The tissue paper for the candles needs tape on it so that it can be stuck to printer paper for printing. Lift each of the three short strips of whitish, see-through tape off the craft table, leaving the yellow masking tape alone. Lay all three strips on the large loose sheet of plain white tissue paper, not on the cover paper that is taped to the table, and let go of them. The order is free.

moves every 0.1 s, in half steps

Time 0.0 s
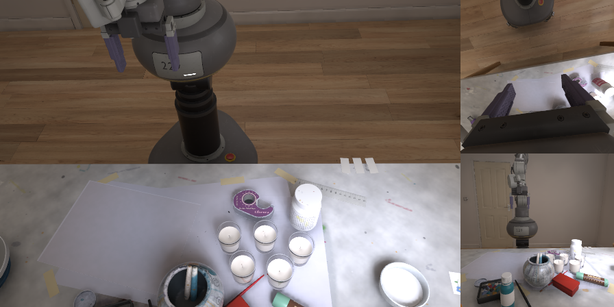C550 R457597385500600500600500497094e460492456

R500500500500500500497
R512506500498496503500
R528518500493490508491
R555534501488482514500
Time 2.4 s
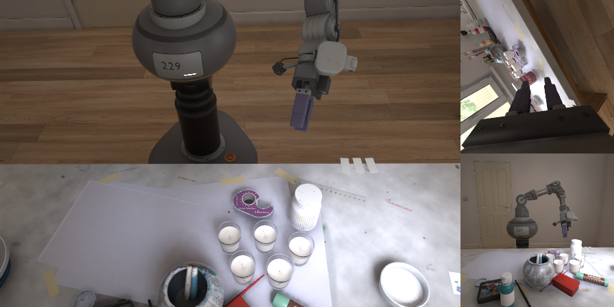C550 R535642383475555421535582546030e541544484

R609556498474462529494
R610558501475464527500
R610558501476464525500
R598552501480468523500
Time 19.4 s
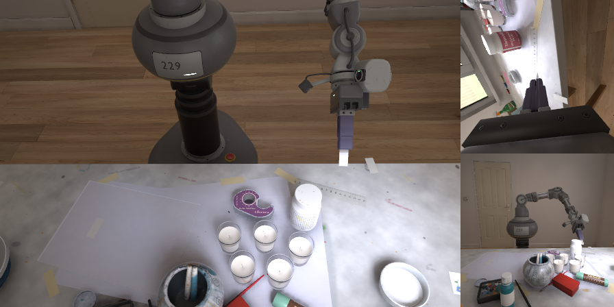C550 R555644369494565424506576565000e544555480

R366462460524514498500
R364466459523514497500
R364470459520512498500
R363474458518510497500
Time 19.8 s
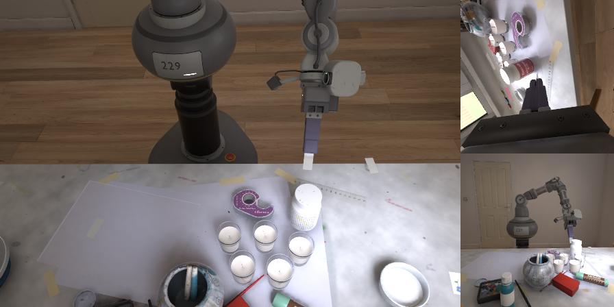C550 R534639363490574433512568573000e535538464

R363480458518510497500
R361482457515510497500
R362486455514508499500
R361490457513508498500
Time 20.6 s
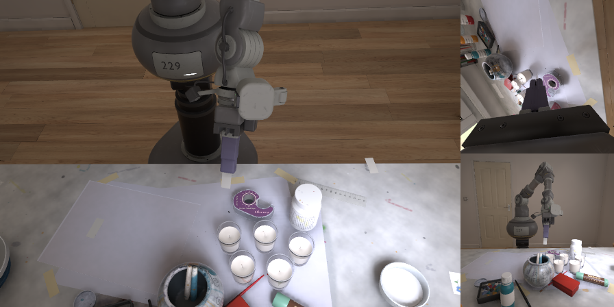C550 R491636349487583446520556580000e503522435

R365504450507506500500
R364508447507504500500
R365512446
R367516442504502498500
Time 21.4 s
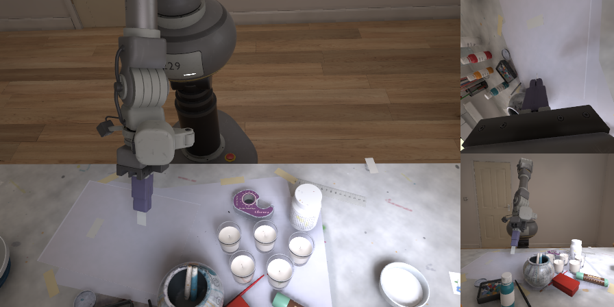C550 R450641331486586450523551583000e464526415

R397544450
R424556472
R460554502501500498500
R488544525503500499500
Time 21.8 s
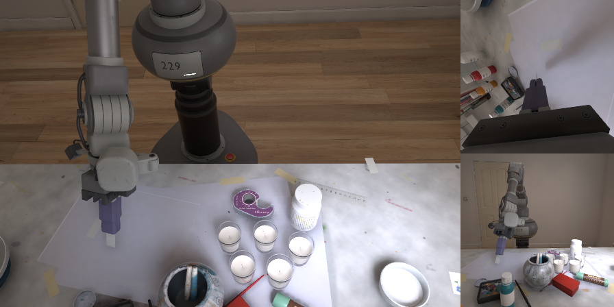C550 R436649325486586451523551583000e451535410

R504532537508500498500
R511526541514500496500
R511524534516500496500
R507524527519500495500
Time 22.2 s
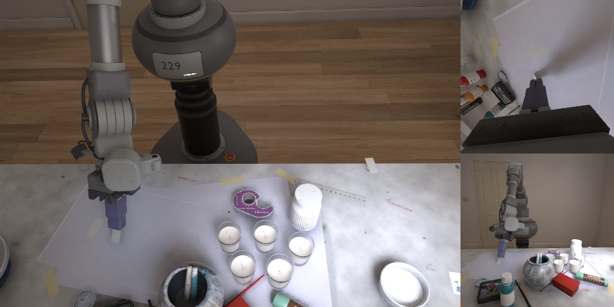C550 R436653331487589456524546585000e450535410

R505524519516500496500
R503520511514500496500
R500516507509500496500
R502510504505500499512
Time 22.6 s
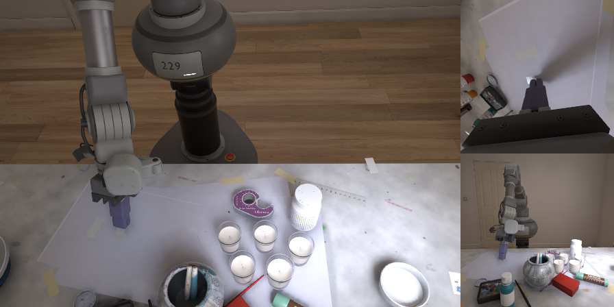C550 R437657333489592463525539589000e445538409

hold
hold
hold
hold
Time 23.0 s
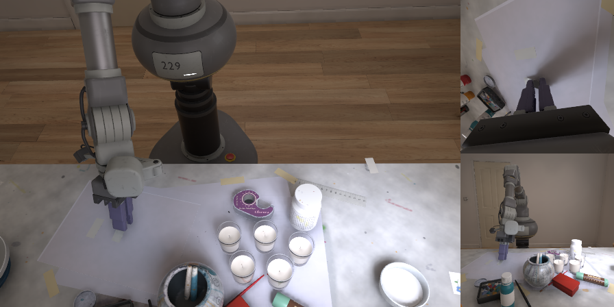C550 R437658333489593464525538589012e444538409

R500498504
R502498508
R502498513
R504500514
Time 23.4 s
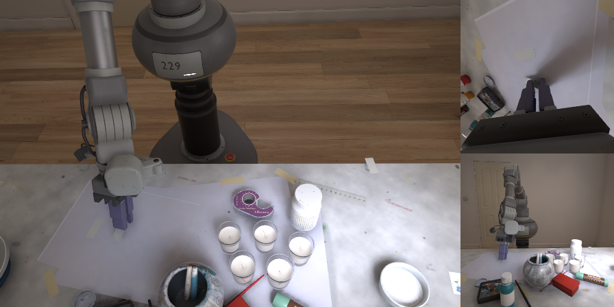C550 R437657334489593464525538589012e445538409

R503500515
R504498516
R507496520
R508494523
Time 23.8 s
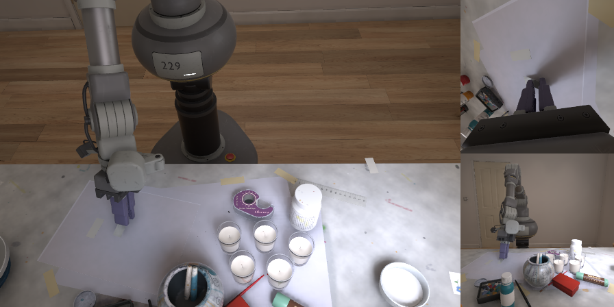C550 R438657337489593464525538589012e446536410

R505494519
hold
hold
hold
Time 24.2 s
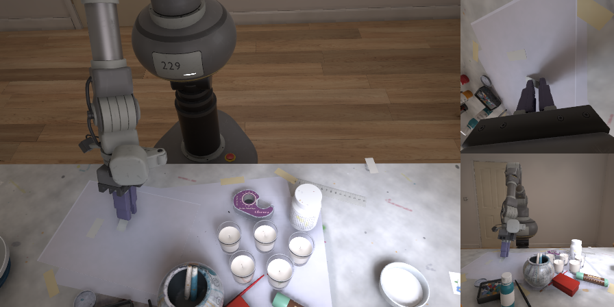C550 R439657339489593464525538589012e447534410

hold
R501504503
R502506504500500500497
hold
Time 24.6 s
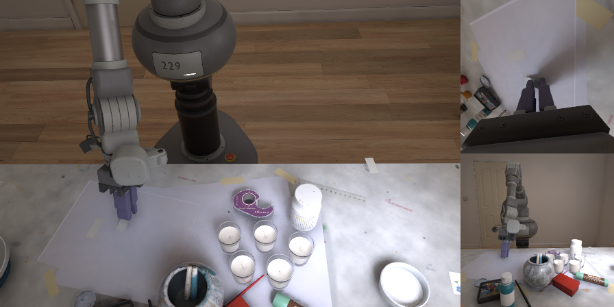C550 R439657339489593464525538589012e447534410

hold
R500502500500500500497
R500500500
R500500500500500500497
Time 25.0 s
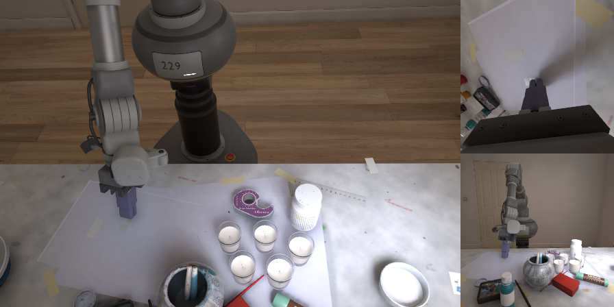C550 R439658339489593464525538589000e448535410

hold
hold
R500500500500500500513
hold
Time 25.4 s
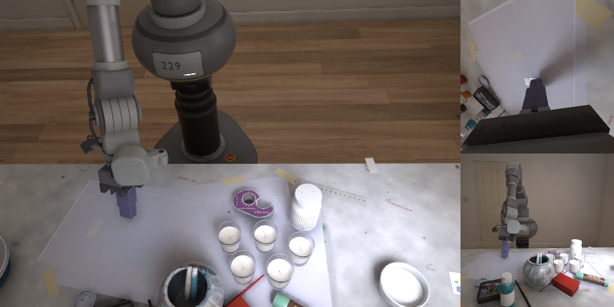C550 R439658339489593464525538589000e448535410

hold
hold
hold
hold
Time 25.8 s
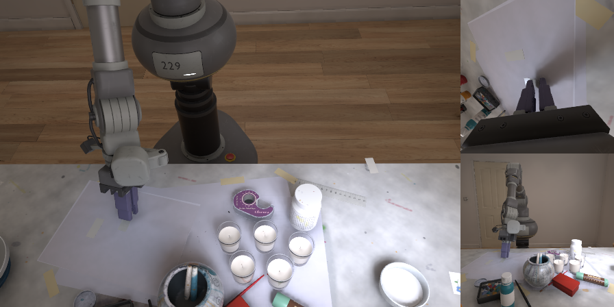C550 R439658339489593464525538589013e448535410

R499498502
R501498505
R502498508
R503500511
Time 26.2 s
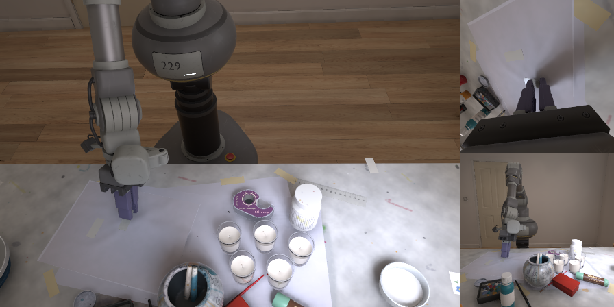C550 R439658340490593464525538589013e448534410

R504500514
R504498514
R504498516
R505496519
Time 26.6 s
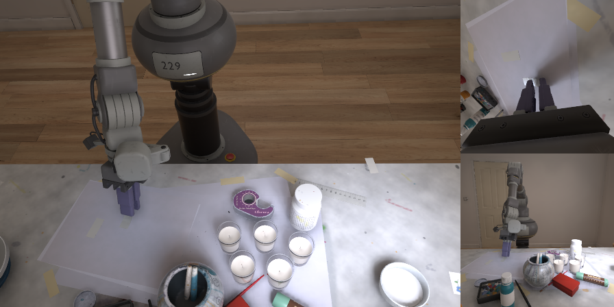C550 R440658342490593464525538589013e449533411

R505494524
R505494519
hold
hold
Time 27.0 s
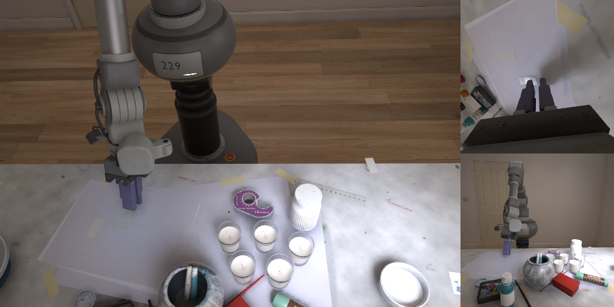C550 R440657345490593464525538589013e451531412

hold
hold
hold
hold
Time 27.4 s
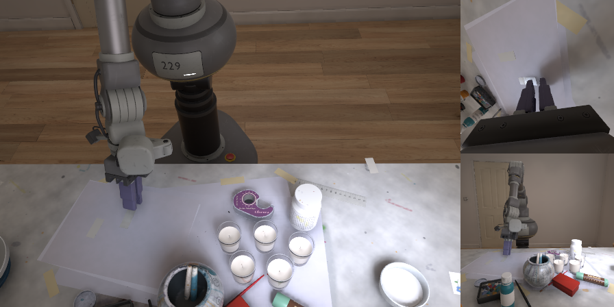C550 R440657345489593464525538589013e452531412

hold
hold
hold
R519488511497500501500
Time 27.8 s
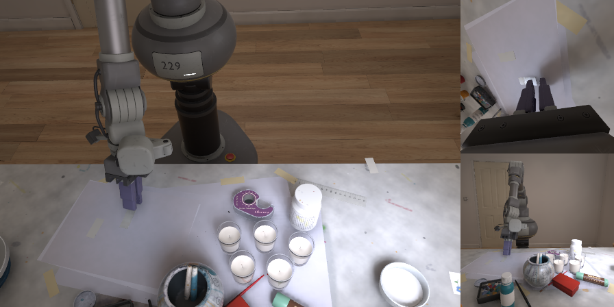C550 R440657345489593464525538589013e451531412

R543476522492500502506
R577460539486500504500
R600448551482498503508
R618448556479498504500
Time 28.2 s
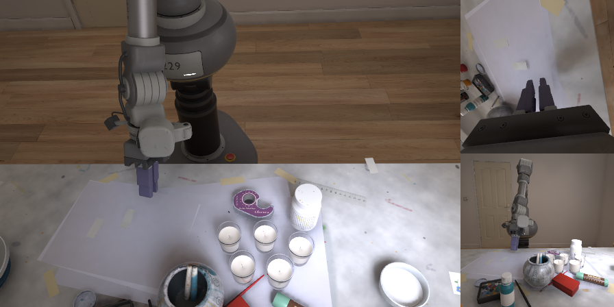C550 R452651351489590458524544587019e466526415

R628450558476496505509
R638464554474492506500
R645474549473488507500
R648488544471484506500
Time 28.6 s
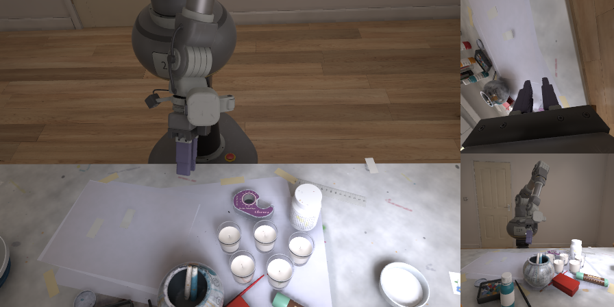C550 R473646359489583445519556581022e497524428

R652496541469482505500
R653500539470482504500
R653502539470482504500
R654502538470482504500
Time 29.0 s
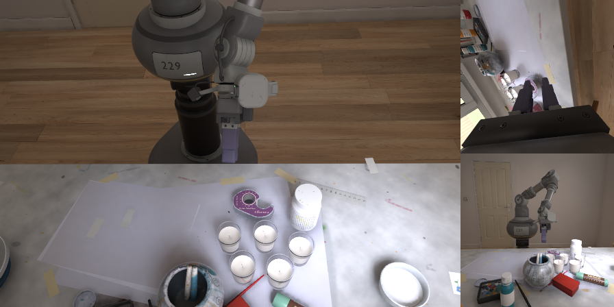C550 R497646365493573432511568572022e522532446

R653504539469482505500
R654506540470482504500
R654508540470482504500
R654512538471484502500
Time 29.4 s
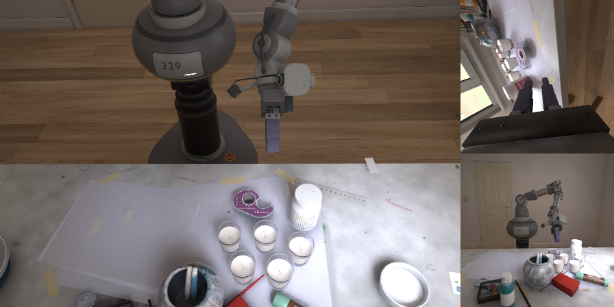C550 R521647371498562421503579562022e539546468

R652516537471488502500
R653520535471490502500
R651522534474492501500
R651526534474494501500
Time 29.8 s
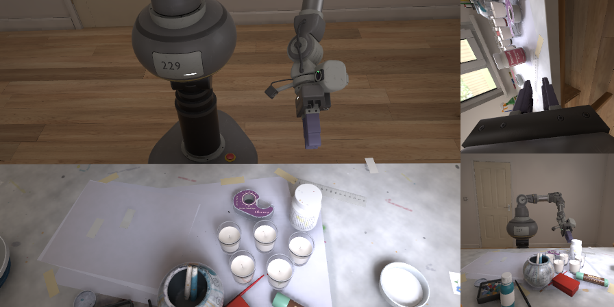C550 R544650376502550413499587549022e547568493

R649530533475494499500
R646534531478496499500
R637534530478496499500
R612530525482498499500
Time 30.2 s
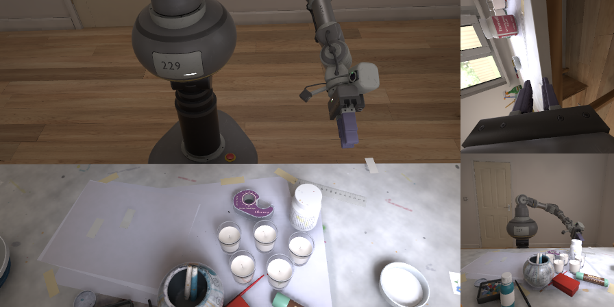C550 R567654381504539408498592539022e543598510

R583524520487498499500
R550514510
R526508503
R509504501497500501500
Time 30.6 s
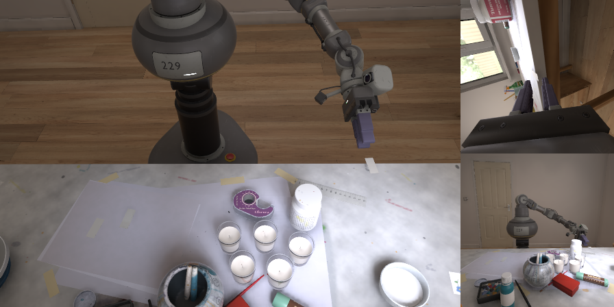C550 R575657383504535406499594535022e538612511

hold
R498500499
hold
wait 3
R498498499
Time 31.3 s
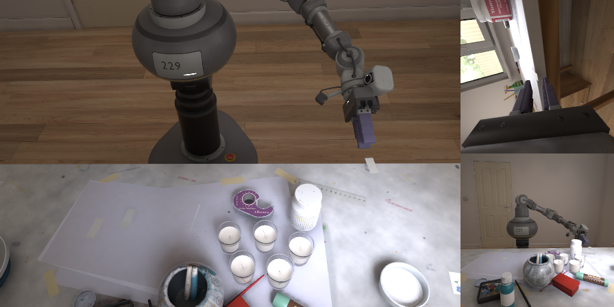C550 R575657383504534406498594534022e537614511

hold
hold
R498502487500500500497
R501506475500500500496
R501510462
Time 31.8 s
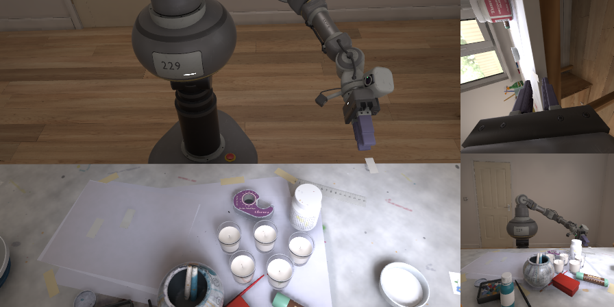C550 R575658380504534406498594534018e538614509

R502512457
R501510459500500500497
R501508466
R501506478501500498497
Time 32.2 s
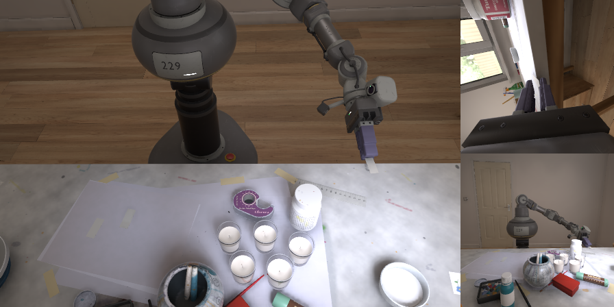C550 R576659374503534406498594534012e538615503

hold
hold
R500500500500498500497
hold
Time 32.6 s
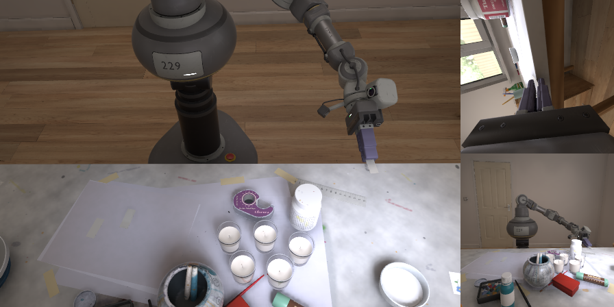C550 R576660373504534406499594534008e538615501

R500498500500500500497
R500498500500500500500
hold
R500490500504500500500
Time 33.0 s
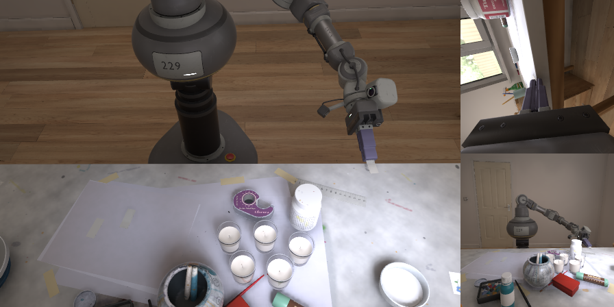C550 R576660373504534406498594534000e539615501

R500480500512500500500
R500468500520500502500
R499462502525500501500
R499458502529500503500
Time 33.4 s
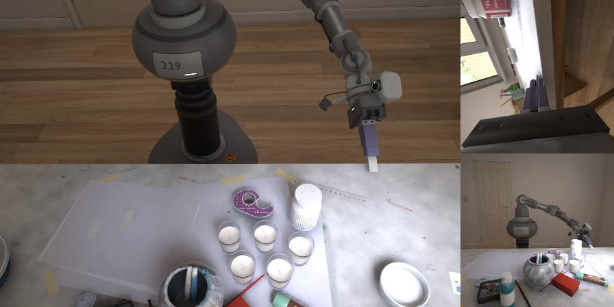C550 R576655373504543410498590543000e543603500

R499460502531500502500
R500464500527500502500
R500470500522500501500
R500482500514500499500
